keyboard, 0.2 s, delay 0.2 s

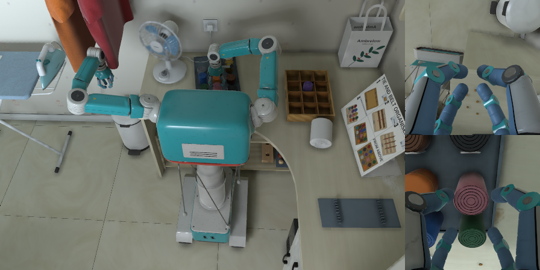R -25 1512 1446, 0 100 0, -67 0 -74, 60, tips 0 -36 123, 37 0 123, 0 37 123, -37 0 123. L -607 1423 1375, -1 100 -1, -73 0 68, 20, tips 0 17 123, 17 0 123, 0 -17 123, -17 0 123. Base. Camera 1621, -6 81 58, 100 7 0

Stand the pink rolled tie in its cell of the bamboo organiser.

L> x1
